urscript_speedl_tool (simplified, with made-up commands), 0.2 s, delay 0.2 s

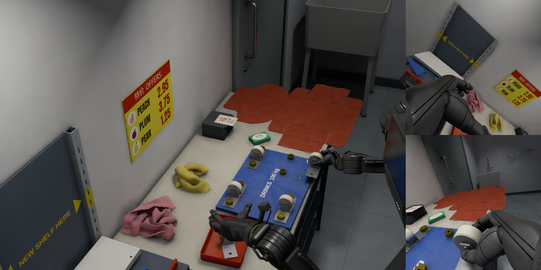R 405 1164 1505, -72 60 34, 43 0 90, 26, tips 12 18 105, 20 56 106, 5 57 105, -8 36 47, -18 35 43. L 40 866 919, 1 22 97, 97 -22 5, 81, tips 13 10 103, 18 -89 104, 3 -89 105, -11 -90 102, -24 -88 86. Base. Camera 1249, -2 56 83, 100 4 0

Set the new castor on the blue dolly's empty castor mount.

right: speedl(in_tool([0.015, 0.003, 0.029, 0.01, 0.02, 0.01]), a=5)
right: rq_move(222)
right: set_thumb([0.000, 0.000, 0.000])
right: set_index([0.000, 0.000, 0.000])
right: set_middle([0.000, 0.000, 0.000])
right: set_ring([0.000, 0.000, 0.000])
right: set_little([0.000, 0.000, 0.000])
left: speedl(in_tool([0.000, 0.000, 0.000, 0.00, 0.00, 0.00]), a=5)
left: rq_move(0)
left: set_thumb([0.000, 0.000, 0.000])
left: set_index([0.000, 0.000, 0.000])
left: set_middle([0.000, 0.000, 0.000])
left: set_ring([0.000, 0.000, 0.000])
left: set_little([0.000, 0.000, 0.000])
set_base([0.000, 0.000, 0.00])
